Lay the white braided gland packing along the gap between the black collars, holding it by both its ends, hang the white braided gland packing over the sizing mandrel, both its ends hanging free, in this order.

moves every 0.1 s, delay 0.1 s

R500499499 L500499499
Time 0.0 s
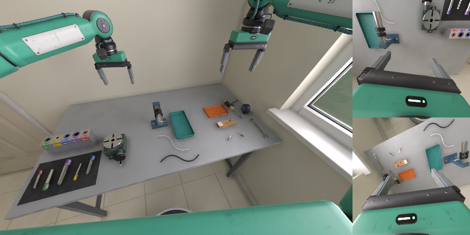C545 R559554362500600500400500492110e624513296 L434574372500600499400500492110e377531298

R497503496500502500500 L502502496499498499500
R491508493499505501500 L505507493498494497500
R485516489499509501500 L508514489497490495500
R479523485498513501500 L511520485496486494500
R476528482498515501500 L513524483495483493500
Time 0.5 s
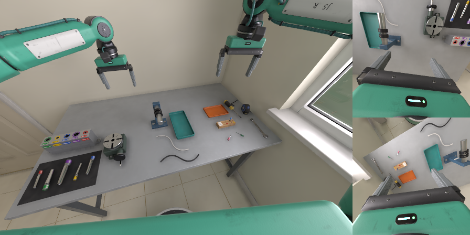C545 R553560359498600498400499504110e624514297 L437579368506600496402505479110e375534298

R475529482498516502500e495502506 L514525484494482492500
R476529483498516502500e494501506 L515524484494482492500
R477529483498516502493e494502508 L515524484495483492493
R478530483498515502500e494504509 L515524485495483492500
R478530484498515502486e492504510 L514525487494483492483
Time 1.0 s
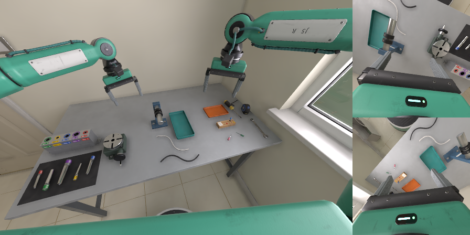C545 R541577350495600496406497533103e622515300 L445593360522597491416514448103e370542296

R478531484498516502500e491505511 L514526488494482492500
R478531485498516502489e491505511 L515525489495482492490
R479532485498515502500e490505512 L515525489495483492500
R480532486498515502490e489505512 L515525491495483492490
R481533486498516503500e489506513 L515526492494483492500e496515496
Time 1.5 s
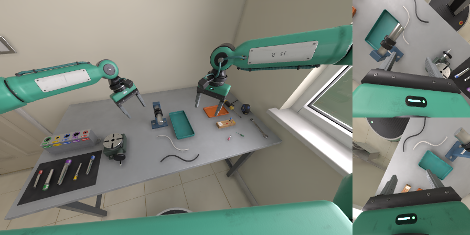C545 R530594343490599494419496558072e617516306 L453606355539592491439518423072e366550294

R482534486498516502489 L515527493494483491489e495517497
R483534488498516502500 L515527494495482492500e497516498
R483535488498515502490e486510515 L515527495495482492490
R485535489498515502500e486509515 L514526497495483492500
R486536489498516502489e484509516 L514526498495483492489
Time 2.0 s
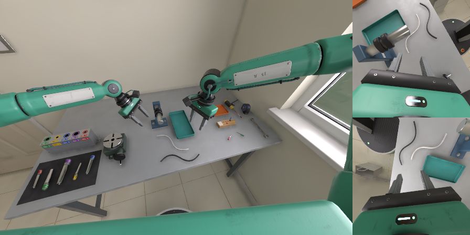C545 R521612337485599493439496579051e610520313 L461621353554584497469516406051e364558292

R487538490498516502500e489520516 L514528499495482492500
R488537491499515502490e493527516 L514527502495482492490
R490538493499516502500e492529516 L514527503495483492500
R492538494498516502500e494532515 L514526504495483492500
R494538495498515502500e496534513 L513526505495483492500
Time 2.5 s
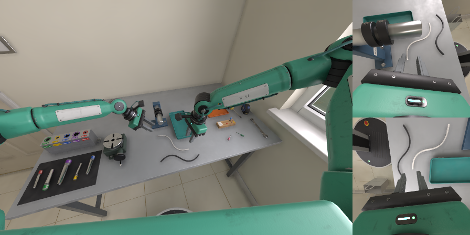C545 R515631333481598494462498592030e606529319 L467635354564577507499509400030e364565292

R496537496498515502500e499533510 L512525506495483493500
R498531497499512502500e500530507 L510520506496486494500
R499521498499508501500e504525504 L507514504497491496500
R500510499500505501500e502516502 L503507502499495498500
Re502507500 L501502500
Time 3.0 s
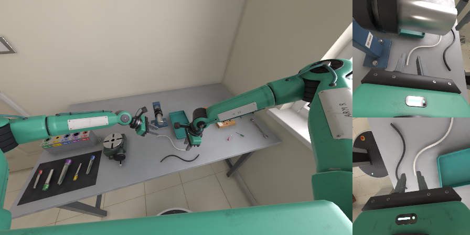C545 R513647332477597496483500599030e605546324 L472646357569571517524500403030e366572294

R500500499
hold
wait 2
R501499499
R501498498 L501498498
hold
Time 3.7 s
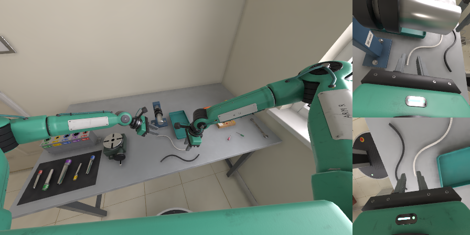C545 R513647332477597496483500599030e606546323 L472645357569570517524500403030e366571294

hold
hold
R500507503500499500489 L501508501500499500489
R501515505500497500500 L502516503500498500500
R501519505500497500500 L502521503500498500500
R500519503500497500500 L502520502500498500500
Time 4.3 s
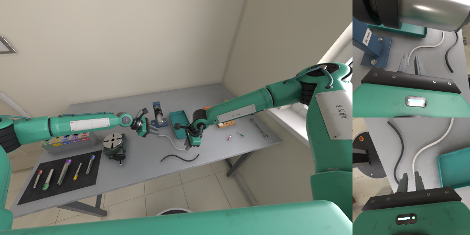C545 R514651333477597495481500598019e605549325 L473650358569570519526500403019e368574295

R500516501 L501518500
R501513499500499500500 L500514500
R501509500 L500510499
R500507500 L501506499
R500503499 L501503499
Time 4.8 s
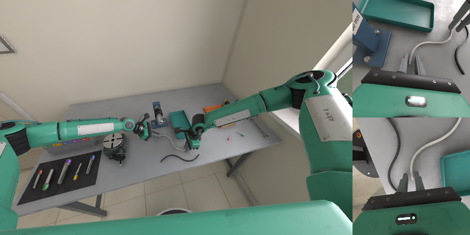C545 R514658334477597495478500598019e603554326 L473658358568570519527500404019e369579295

hold
hold
R500499499501499500481 L500499499500500500481
hold
R500499499500500500500
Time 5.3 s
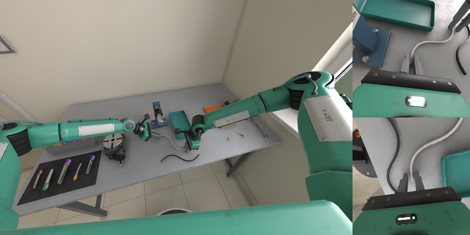C545 R513659334477597495478500597005e603554326 L473659359568570519527500404004e369579295

hold
hold
hold
R501493497e499494500 L501492497
R502484496500500501500 L501484494500500499500
R505470495499500505500 L500470488501500497500
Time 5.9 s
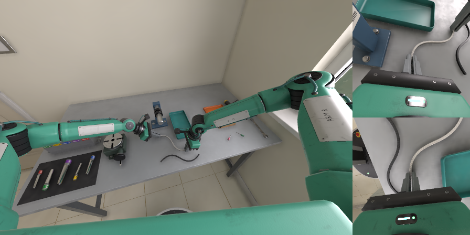C545 R514658334477597495478500598004e603553325 L473658358568570519527500404004e369579295

R507460496498500508500 L498460483502500495500
R509454499498499509500 L496453479502501494500
R510453503498499510500 L494452477501501494500
R509453509497499510500e530493478 L492452476501501493500e479487475
R507453515497499510500 L492452477502501493500
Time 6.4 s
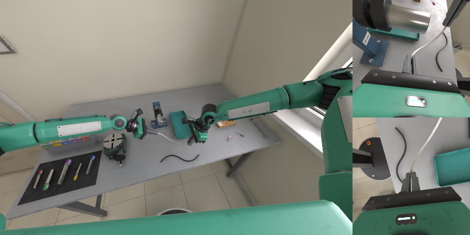C545 R518636334463592492477500597004e621546314 L471636349575563521527500404004e357570284

R503454520497500509500 L492453479502501494500
R499455524498500510500 L492454482501501494500
R493457528498499510500 L491456489501501493500
R489461532498499509500 L489460497502501493500
R483467536498500509500e484500513 L487466508502501494500
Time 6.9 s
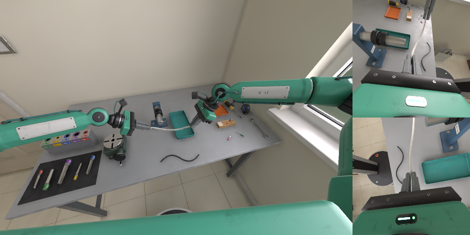C545 R517612347448584487476500597004e626546311 L466612341582553522526500403004e348566271

R479473539498500509500 L484473517501501494500
R477481541498500510500 L479481528501501494500
R476489542498500510500 L476488536502500493500
R477496539498500509500 L477495537502500494500e505512508
R479500533499500506500 L480499532502500496500e506508510
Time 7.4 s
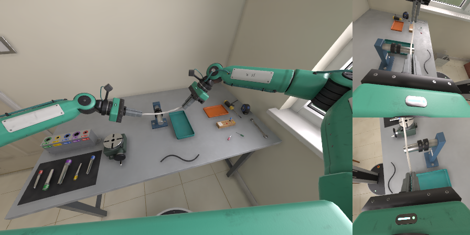C545 R506602368435574483475501597004e613552321 L455601354587543522525500403004e349571270

R486501522 L486500522
R491500513 L492500513
L497500505
R500499500
hold
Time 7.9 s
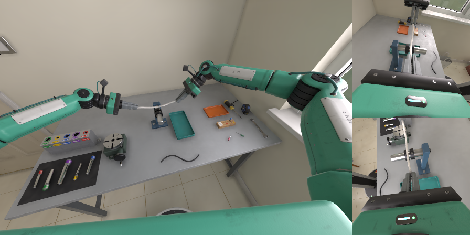C545 R500602377432571482475500597004e607554324 L450602363588541523525500403004e350572272

R501499499500500501500
hold
R501500499
hold
hold
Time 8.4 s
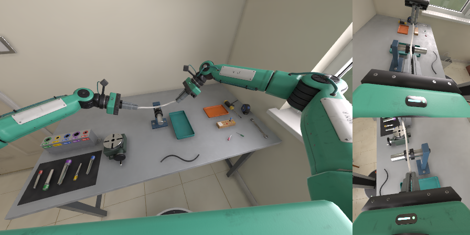C545 R500602377431570482475500597004e607554324 L450602363588541523525500403004e350572272

hold
hold
hold
R498503499500499500500 L499504500500499500500
R496508499 L498509501
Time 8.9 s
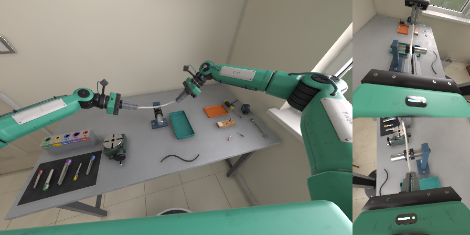C545 R500602377431570482475500597004e607555324 L450602363588541523525500403004e350572272

R496513499500499500500 L498514501500499500500
R499514499 L500515500
R500516499 L501517499500499500500
R501518498 L501519498
R500525497500500504500e497517502 L502524498500500499500
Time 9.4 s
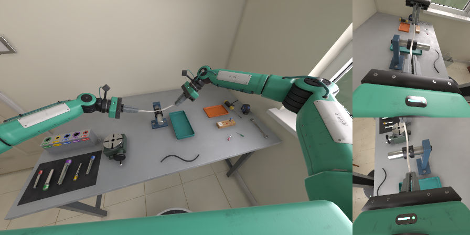C545 R498609377432570481474500597004e605558325 L449610363588541524526500403004e351576272

R497532496498500507500 L504530499
R492536496497500510500 L509534501501500498500e508520506
R487535495497500512500 L513532503501499498500e511519510
R481533493497500513500 L519530503501500497500e514524511
R475529491497500514500 L523527505501500497500e517530512
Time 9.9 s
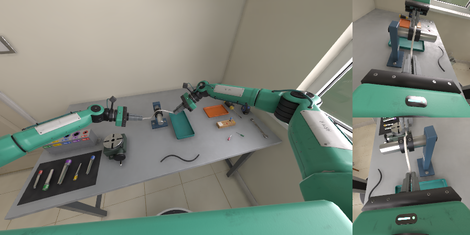C545 R495625376423560479474500596004e605572325 L452625364589538524526500404004e354584274

R471523491497500514500 L527521506e519528514
R469518490497500513500 L528515506501499498500e518522514
R475509492497501510500 L523508505501499498500
R484504494498501507500 L515504503
R493499497 L508500501
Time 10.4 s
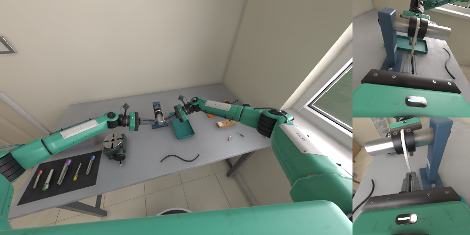C545 R481637371412540476473500596004e597591324 L465636367591534525527500404004e361596279

R498499498
hold
L500499499500500499500
hold
hold
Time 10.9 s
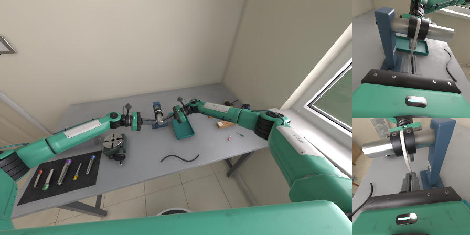C545 R479637371410537476474500597004e596593324 L467636368591533525527500404004e363597280

hold
hold
L501499499500500500540
L501499499500500500540
L500499499500500500540
L500499499500500501528
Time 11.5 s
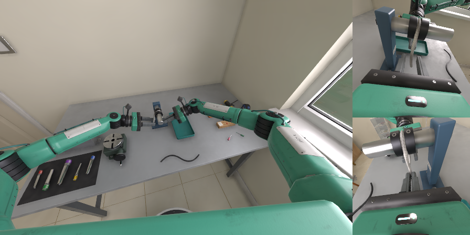C545 R479637371410537476474500597004e596593324 L467636368591533525527500404048e363597280

hold
hold
L493496496
L479491493
L467482490
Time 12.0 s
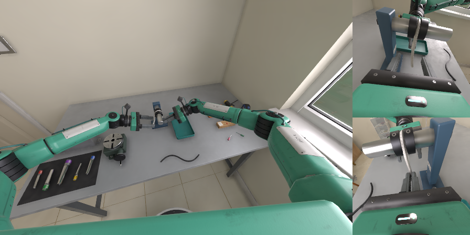C545 R479637371410537476474500597004e595593323 L463635367591534525527500404057e360595278

L461473488
L464468489
L474469492e486482486
L486477494e492487493
L495489497e498494499
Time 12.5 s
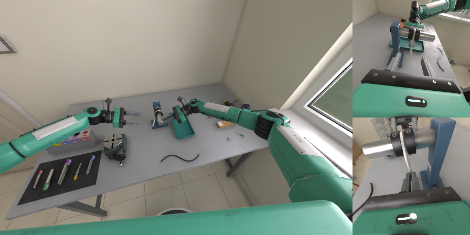C545 R479637371410537476474500597004e596593324 L447621362591533526527500404057e351587268

L499497499
hold
hold
hold
hold
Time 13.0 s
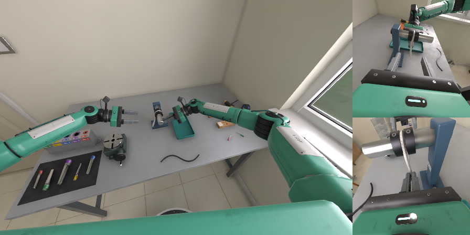C545 R479637371410537476474500597004e596593324 L447621362591533525527500404057e351586268

hold
hold
hold
hold
hold
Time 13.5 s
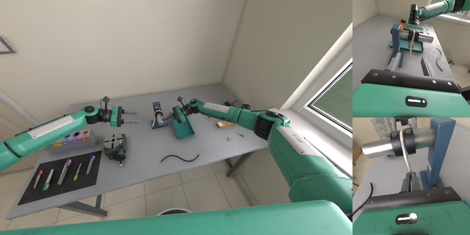C545 R479637371410537476474500597004e596593324 L447621362591533525527500404057e351586268

hold
hold
hold
hold
hold
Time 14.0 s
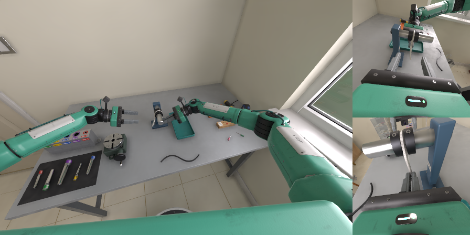C545 R479637371410537476474500597004e596593324 L447621362591533525527500404057e351586268

hold
hold
hold
R500501499
R500504499
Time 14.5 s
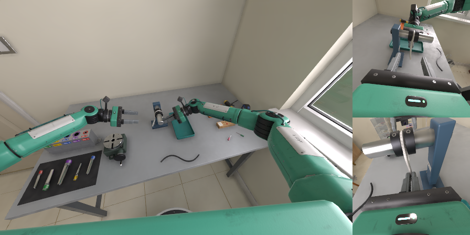C545 R479638371410537476474500597004e595593324 L447621362591533525527500404057e351586268

R501507499
R501509499
R501507498
R501504498
R501501499
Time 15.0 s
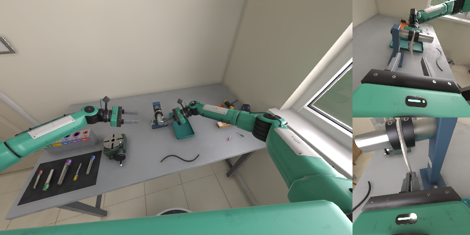C545 R479641371410537476474500597004e595596323 L447621362591533525527500404057e351586268

hold
hold
hold
hold
R501498499
R501497499
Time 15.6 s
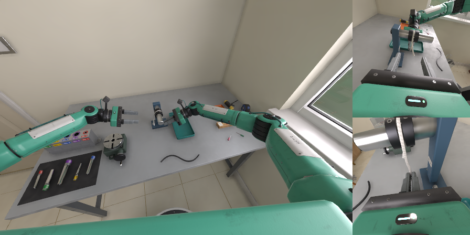C545 R479642371410537476474500597004e594596323 L447621362591533525527500404057e351586268

R501496499
R501496499
hold
hold
hold
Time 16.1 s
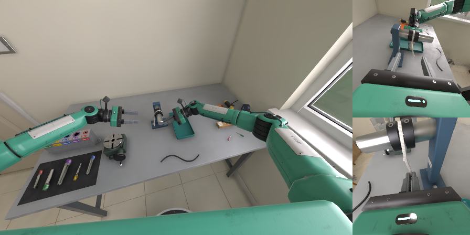C545 R479641371410537476474500597004e595595323 L447621362591533525527500404057e351586268

R501497499
R501495499
R501495499
R500496499
hold
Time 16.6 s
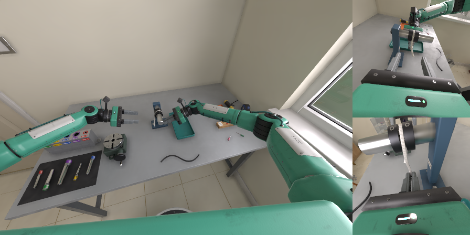C545 R479639371410537476474500597004e595594323 L447621362591533525527500404057e351586268

hold
hold
R501499499500500501540
R501499499500500501540
R501499499500500500539
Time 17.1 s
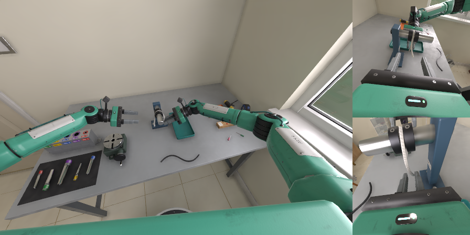C545 R479639371410537476474500597041e595595323 L447621362591533525527500404057e351586268

hold
hold
hold
R509496501
R523490504
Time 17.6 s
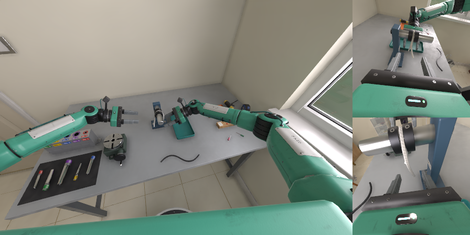C545 R480639371410537476474500597058e596594323 L447621362591533525527500404057e351586268

R535481508
R540472509
R536467509
R527468507
R516477503
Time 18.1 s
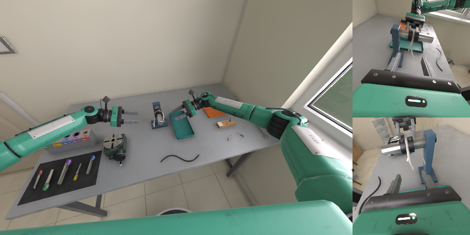C545 R496627376410537476474500597058e606589321 L447620362591533525527500404057e351586268

R507489501
R502497499
hold
hold
hold
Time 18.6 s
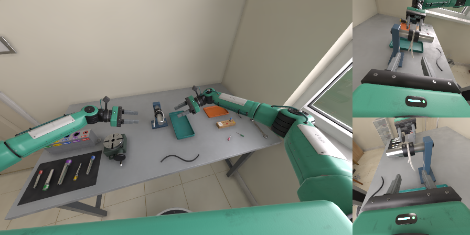C545 R499623377410537476474500597058e609586320 L447621362591533525527500404057e351586268

hold
hold
hold
hold
hold
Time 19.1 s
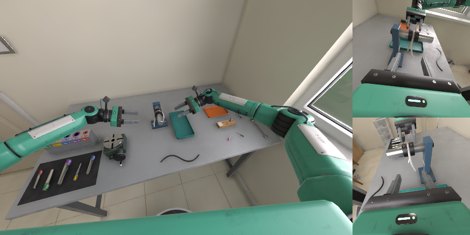C545 R499623377410537476474500597058e609586320 L447621362591533525527500404057e351586268

hold
hold
hold
hold
hold
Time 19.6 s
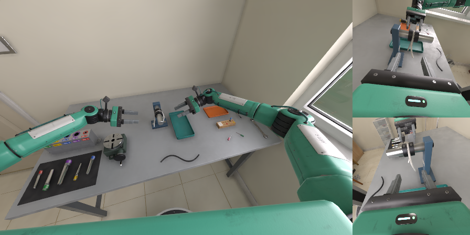C545 R499623377410537476474500597058e608586320 L447621362591533525527500404057e351586268

hold
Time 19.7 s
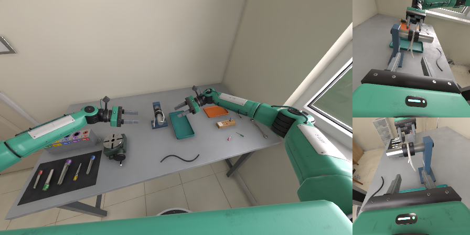C545 R499623377410537476474500597058e608586320 L447621362591533525527500404057e351586268

hold
hold
hold
hold
hold
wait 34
done
